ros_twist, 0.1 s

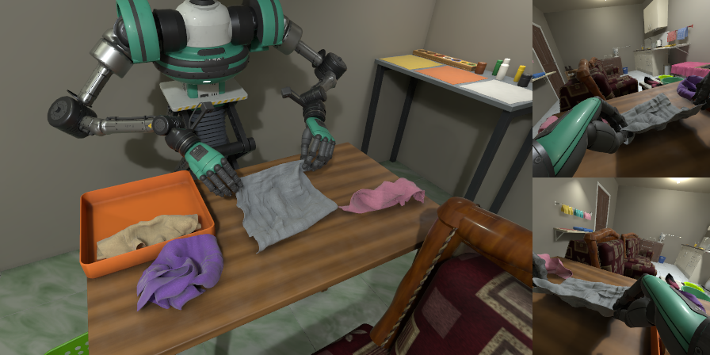R 534 -102 79, 28 51 -82, 95 0 33, 0, tips 14 39 126, 22 50 125, 4 50 126, -12 47 122, -27 49 109. L 530 101 79, 27 -52 -81, -95 0 -31, 0, tips 15 -43 122, 21 -57 125, 4 -56 124, -13 -53 122, -28 -54 109. Base. Camera 1140 -333 541, -73 38 -56, 46 89 1

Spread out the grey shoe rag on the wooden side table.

right_twist: {linear: {x: -0.074, y: 0.002, z: -0.059}, angular: {x: -0.10, y: -0.03, z: 0.01}}
right_gripper: {position: 0.000}
right_thumb: {thumb_x: 0.000, thumb_y: 0.000, thumb_z: 0.000}
right_index: {index_x: 0.000, index_y: 0.000, index_z: 0.000}
right_middle: {middle_x: 0.000, middle_y: 0.000, middle_z: 0.000}
right_ring: {ring_x: 0.000, ring_y: 0.000, ring_z: 0.000}
right_little: {little_x: 0.000, little_y: 0.000, little_z: 0.000}
left_twist: {linear: {x: -0.077, y: -0.002, z: -0.053}, angular: {x: 0.05, y: -0.03, z: 0.04}}
left_gripper: {position: 0.000}
left_thumb: {thumb_x: 0.000, thumb_y: 0.000, thumb_z: 0.000}
left_index: {index_x: 0.000, index_y: 0.000, index_z: 0.000}
left_middle: {middle_x: 0.000, middle_y: 0.000, middle_z: 0.000}
left_ring: {ring_x: 0.000, ring_y: 0.000, ring_z: 0.000}
left_little: {little_x: 0.000, little_y: 0.000, little_z: 0.000}
cmd_vel: {linear: {x: 0.000, y: 0.000}, angular: {z: 0.00}}
